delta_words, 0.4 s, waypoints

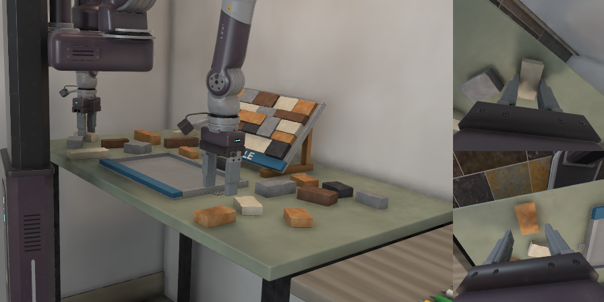R 3 332 1155, 0 100 0, -63 0 78, 65. L -469 383 1918, -1 100 0, 44 1 90, 38. Base. Camera 413, 1 22 98, 100 -5 0

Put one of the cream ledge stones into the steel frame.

R right 0 L right 4 up 19 near 2 tipaway 0 close 11 B500500500
